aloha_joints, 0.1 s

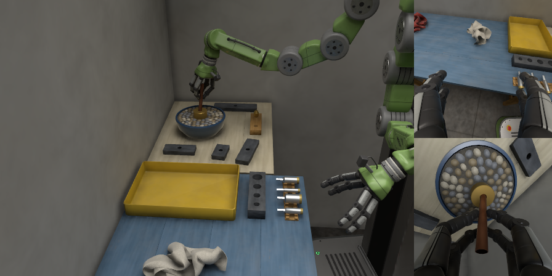R joints 20 24 28 58 39 -112 -15, 650 -397 163, 31 -7 -95, 82 53 22, 10, tips 18 -13 146, 18 13 146, -18 7 144, -18 -6 144. L joints 75 -36 30 118 88 -117 65, 330 396 171, 76 -3 -65, -4 -100 1, 126, tips 18 74 147, 18 -74 147, -18 -74 147, -18 74 147. Torso joints 793. Base. Camera 696 1179 856, -4 -86 -50, -100 7 -4
[1.304, -0.625, 0.517, 2.064, 1.528, -2.037, 1.127, 1.00, 0.018, 0.074, 0.147, 0.018, -0.074, 0.147, -0.018, -0.074, 0.147, -0.018, 0.074, 0.147, 0.351, 0.427, 0.487, 1.007, 0.677, -1.955, -0.255, 0.08, 0.018, -0.013, 0.146, 0.018, 0.013, 0.146, -0.018, 0.007, 0.144, -0.018, -0.006, 0.144, 0.793, 0.000, 0.000, 0.000]

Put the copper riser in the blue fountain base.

[1.303, -0.625, 0.517, 2.065, 1.528, -2.037, 1.128, 1.00, 0.018, 0.074, 0.147, 0.018, -0.074, 0.147, -0.018, -0.074, 0.147, -0.018, 0.074, 0.147, 0.266, 0.475, 0.463, 0.962, 0.525, -1.977, -0.211, 0.00, 0.018, -0.005, 0.143, 0.018, 0.002, 0.141, -0.018, 0.001, 0.141, -0.018, 0.000, 0.141, 0.793, 0.000, 0.000, 0.000]
